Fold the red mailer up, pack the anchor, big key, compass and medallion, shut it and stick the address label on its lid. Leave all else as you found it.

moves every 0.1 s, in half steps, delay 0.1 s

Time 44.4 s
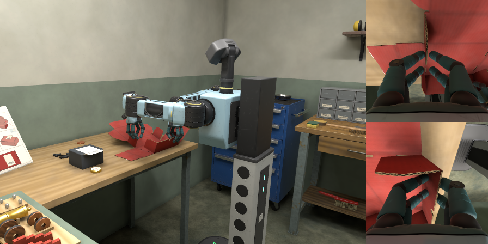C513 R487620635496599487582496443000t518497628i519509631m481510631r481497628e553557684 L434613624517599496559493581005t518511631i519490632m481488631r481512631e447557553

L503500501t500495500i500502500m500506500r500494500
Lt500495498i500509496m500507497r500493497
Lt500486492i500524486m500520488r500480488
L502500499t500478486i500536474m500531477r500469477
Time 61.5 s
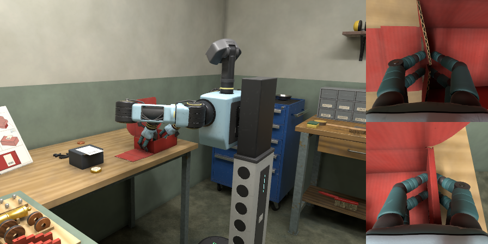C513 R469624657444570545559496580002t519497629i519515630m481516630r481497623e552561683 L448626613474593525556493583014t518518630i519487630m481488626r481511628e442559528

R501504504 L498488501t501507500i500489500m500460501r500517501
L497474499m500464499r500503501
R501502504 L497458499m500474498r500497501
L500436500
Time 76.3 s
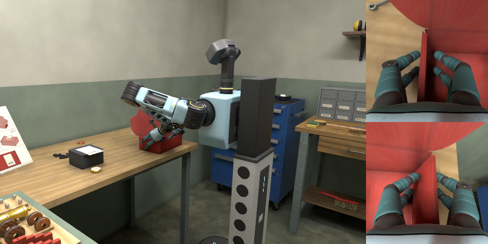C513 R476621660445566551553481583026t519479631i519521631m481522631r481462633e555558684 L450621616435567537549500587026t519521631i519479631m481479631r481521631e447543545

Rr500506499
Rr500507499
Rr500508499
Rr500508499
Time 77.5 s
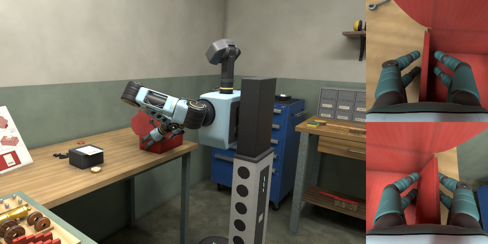C513 R476621660445566551552481583026t519479631i519521631m481522631r481473631e555558684 L450621616436567537549500587026t519521631i519479631m481479631r481521631e447543545

R503494505471502496500t500506500i500500499r500499500 L502516499
R503494505468502496500t500506500i500502500m500495500 L502518499
R501494504469502494500t500505500i500502500m500495500 L499520498
R501496504474502494500t500500499 L498520497
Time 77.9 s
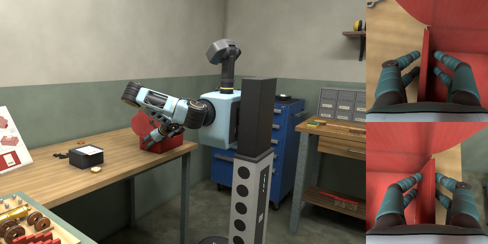C513 R477620660446574540553492585019t519485632i519520631m481516631r481471631e560557686 L450622617436568536549500587026t519521631i519479631m481479631r481521631e447543545

R498496504481500494500m500495500
R498496501487500495500m500495500
R498496501492500496500m500495500 L497510495
R499496498t500505498i500492497m500493497r500508498
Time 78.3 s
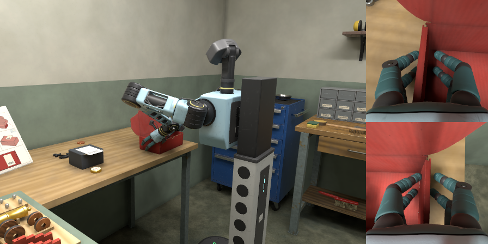C513 R477620661449580532553500585021t519483631i519521631m481512631r481472631e563557687 L450623617436568536549500587026t519521631i519479631m481479631r481521631e447544546

R499496498t500516493i500477490m500479488r500524492
R499494498499500498500t500525488i500465481m500467478r500536484
Rt500524487i500469481m500465475r500533483
Ri500475485m500467476r500522488
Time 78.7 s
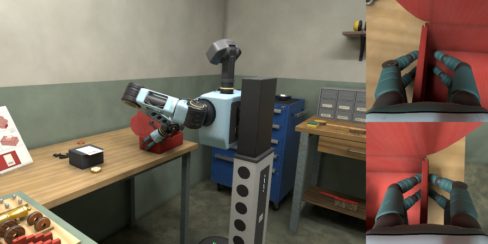C513 R477620661450581531553500585003t518489629i519508627m481507629r481488627e564557687 L450623617436568536549500587026t519521631i519479631m481479631r481521631e446544546

Rt500521489i500476485
Lm500500501
Rr500522488
hold
R498498497502504499500t500516493i500482491m500474484r500515493
R499498496506506498500t500511496i500489495m500481489r500508497 Lm500501500
R497498495509508499500t500507497i500494497m500485492r500503499
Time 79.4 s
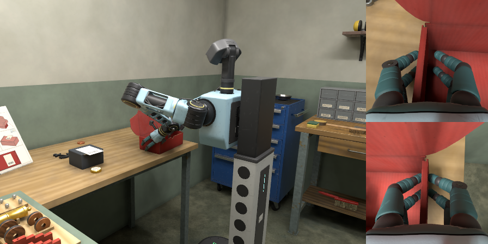C513 R477619661450581532553499585003t518489629i519508627m481507630r481488627e564556687 L450623617436568537550499587026t519521631i519479631m481479632r481521631e446544545

R497500495511508502500t500505498i500497498m500489494r500500501 Lr500501501
R497504495515508507500t500504499i500499500m500491496r500498501
R498510497515506514500t500503499i500501500m500493497r500496501 Lm500500499
R498514497515504519500t500502500i500501501m500494498r500496501 Lr500501501
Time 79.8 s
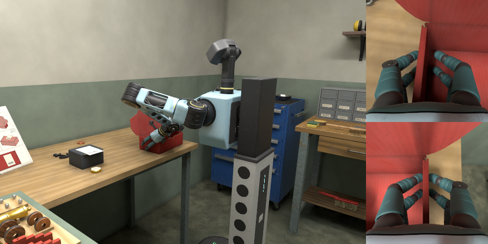C513 R477620661451578539556494582006t518488630i519510628m481508630r481486628e561556686 L450623617436568537549500587026t519521631i519479631m481479632r481521631e446544545

R498516497514502520500m500495498r500496501e491514497
R498520497512500518500t500502499i500501500m500496498r500497501
R498520497510500515500t500502499i500502500r500497501
R499522496 Lr500503501
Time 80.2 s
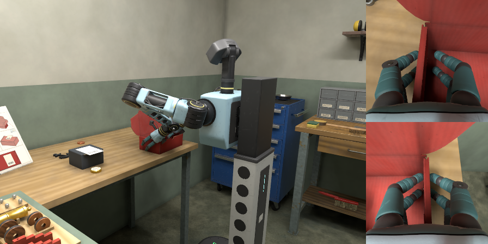C513 R476622661444569545558494582007t518487630i519511628m481509630r481482629e559558686 L450623617436568535549500587026t519521631i519479631m481479631r481520631e447544546

R501528497t500501500m500496499
R501530497i500501501 Lr500503501
R500530500r500499500
Lr500504501
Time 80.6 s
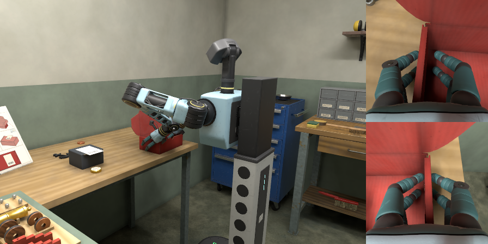C513 R476623660444570545558494582009t518488630i519513629m481510630r481480630e559559686 L450623617436568535548500587026t519521631i519479631m481479631r481520631e447544546

Rr500499500
Rr500499500
hold
R499520503m500495498 Lr500505501
R499514503t500498500i500502500m500498498 L496504498
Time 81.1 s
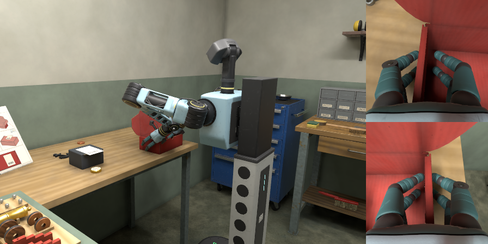C513 R476623660445572543557495582009t518488630i519513629m481511631r481479630e559559686 L450623617436568535548500587026t519521631i519479631m481479631r481520631e447544546

R499506503t500494501i500505501m500505500r500500501 L496500498
R499500503t500491501i500507501m500509500 L496496498
R499494503m500510501 L498494497
R501492502i500504501m500507500r500500501 L498490497r500502500
R500490500m500503500 L499488496r500498499
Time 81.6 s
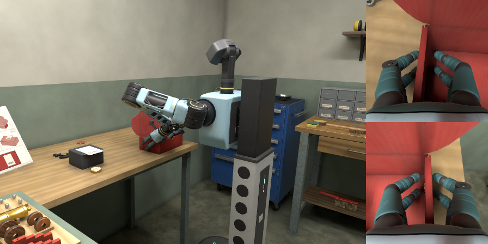C513 R476623661444570544557494582022t518480631i519519630m481518631r481479630e559559686 L450623617436568535549501587026t519521631i519479631m481479631r481524632e447544546

R500488500 L499486496r500497499
R502488499 L501486497
R502490499
R502494499
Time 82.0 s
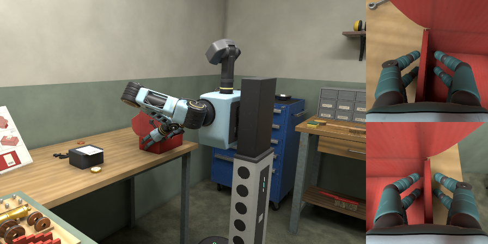C513 R476621661442568546558494581026t518479631i519521631m481521631r481479631e559559686 L450621616435567536549500587026t519521631i519479631m481479631r481522631e447543545

hold
hold
hold
L499500498500502500500t500496500i500505500m500504500r500495500
L496500498499504498500
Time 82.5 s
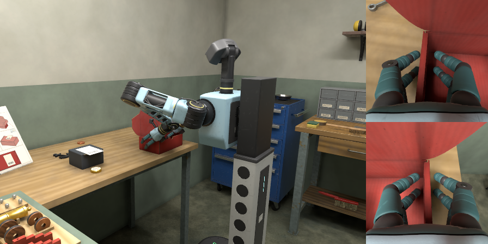C513 R476620661442567546558494581026t518479631i519521631m481521631r481479631e559559686 L450621617435567537550500587025t519521631i519479631m481479631r481521631e447543545

L493500497499506498500t500496500i500505500r500495500
L492500496499508498500t500496500i500505500m500504500r500495500
L492500496499508498500t500496500i500505500m500504500r500495500
L493500497499508498500t500496500i500505500m500504500r500495500
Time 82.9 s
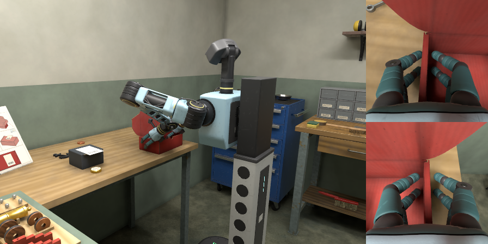C513 R476620661442567546558494581026t518479631i519521631m481521631r481479631e559559686 L448621616437568539552500585014t519516631i519485631m481484631r481515631e446542543

L493502497t500496500i500505500m500504500r500495500
L496504498500504500500t500496500i500505500m500504500r500495500
L497508499t500498501i500501500m500504501r500500499
L499510498501502502500t500499500i500503499m500501500r500498499
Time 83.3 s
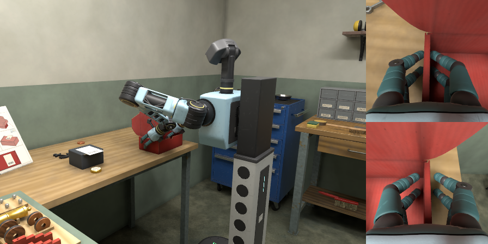C513 R476620661442567546558494581026t518479631i519521631m481521631r481479631e559559686 L448621616439568540555500583007t519512631i519489632m481488631r481511632e446542541

L499514498t500497498i500508496m500505497r500493497
L501516497t500496498
L501520497501500502500
L501524497m500505498
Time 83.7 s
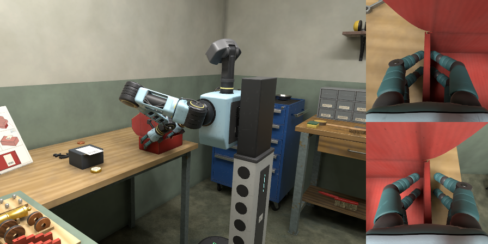C513 R476620661442567546558494581026t518479631i519521631m481521631r481479631e559559686 L447621616439568541556500583006t519511631i519489631m481489630r481511631e445543540

L501528497
L499530498
L499530498
hold
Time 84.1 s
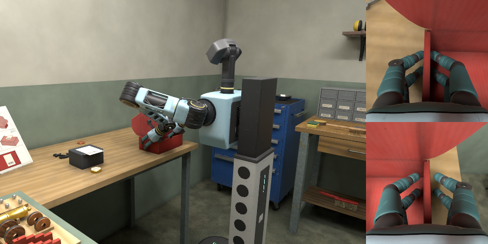C513 R476620661442567546558494581026t518479631i519521631m481521631r481479631e559559686 L448622616441570540555500583006t519511631i519489631m481488630r481510631e445543541

hold
hold
hold
L496514498506500513500t500499499i500504499m500503499r500497499e501508516
L495506496t500499500i500499500m500501500r500501500
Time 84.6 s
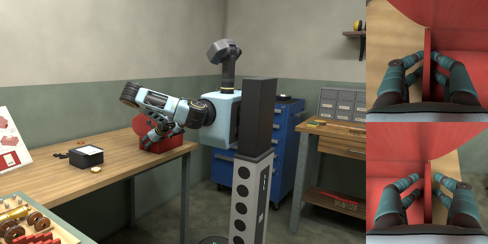C513 R476620661442567546558494581026t518479631i519521631m481521631r481479631e559559686 L448623616442571539556499583005t519511631i519489631m481488630r481510631e445543540

L496500498t500502500i500498500m500498500r500502500
L496494498t500504500i500496500m500496500r500504500
L496490498t500509500i500491500m500491500r500509500
L496488498t500508500m500493500r500509500
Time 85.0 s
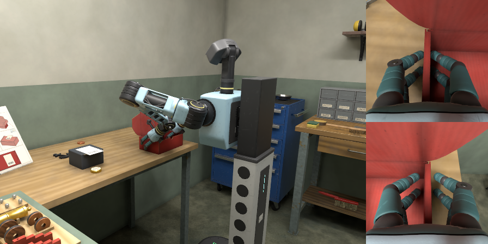C513 R476620661442567546558494581026t518479631i519521631m481521631r481479631e559559686 L448622616441570540556500583010t519513631i519487631m481486631r481513631e446542540

L499488498
L499488498r500503500
L502490499
hold
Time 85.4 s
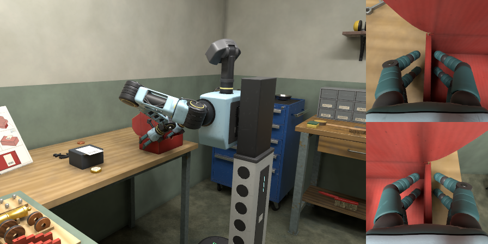C513 R476620661442567546558494581026t518479631i519521631m481521631r481479631e559559686 L447620616439567541556500583026t519521631i519479631m481480631r481521631e446541540

hold
hold
hold
R507480495485502486500 L503482498489502484500
R512460492471502472500 L505464497476502465500
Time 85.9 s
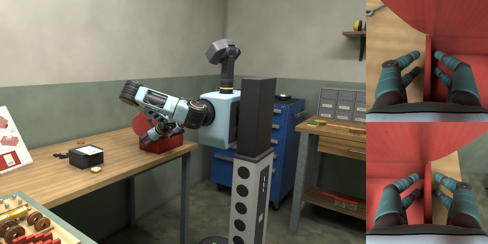C513 R476620661442567546558494581026t518479631i519521631m481521631r481479631e560558686 L447620616438567541556500583026t519521631i519479631m481480631r481521631e446541540

R518438488460502460500 L507442495467502452500
R521428485455502453500 L511430495465502446500
R524418481455500449500 L517418493464502445500
R522414480458500449500 L522414490464502445500
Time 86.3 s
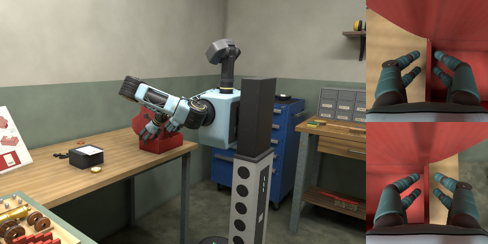C513 R479613659456583534558498581026t518479631i519521631m481521631r481479631e562553687 L448613615454583530556501583026t519521631i519479631m481480631r481521631e447536535

R517432483469498463500 L520432491473502458500
R511458488482498478500 L515458494
hold
hold
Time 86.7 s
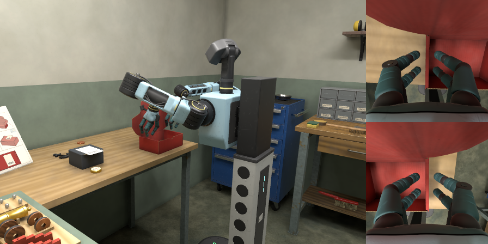C513 R482603657475595517558500582026t518479631i519521631m481521631r481479631e561548686 L451603614476596516557501582026t519521631i519479631m481480631r481521631e448532532

hold
hold
R502496499e498490497 L502498499e501494502
R502488499e498482497 L502488499e501486502
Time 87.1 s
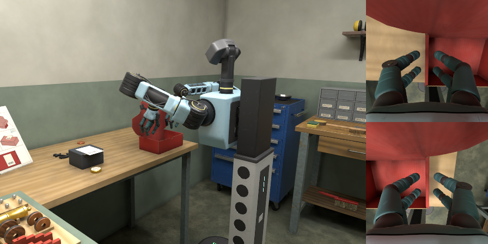C513 R482602656477596516558500582026t518479631i519521631m481521631r481479631e561547685 L452602614477596515558500582026t519521631i519479631m481480631r481521631e448532532

R502474499e499470498 L502474499e501472502
R502460499e497458499 L502458499e500458500
R502444499e497448499 L502444499e500448500
R502432499e497440499 L502432499e501442497
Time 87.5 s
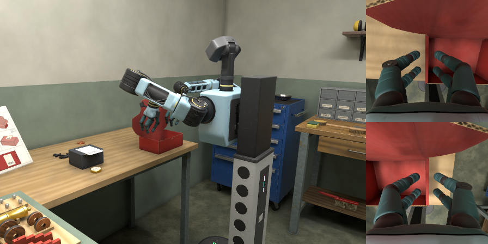C513 R482598657477596516558500582026t518479631i519521631m481521631r481479631e561544685 L452598614477596515558501582026t519521631i519479631m481480631r481521631e448529532

R502432499e497440499 L502434499e501442497
R502436499e497442499 L501438497e500442500
R502438499e497442499 L501438497e500442500
R502440499e497442499 L501438497e500442500
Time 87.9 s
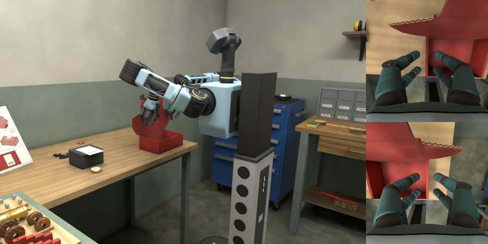C513 R482587657477596516558500582026t518479631i519521631m481521631r481479631e561534685 L452587614477596516558500582026t519521631i519479631m481480631r481521631e448519532

R502442499e497444499 L502442499e500444500
R503444498e497446499 L502444499e500446500
R503448498e497448499 L502448499e498448501
R502444499e497444499 L502444499e498446501
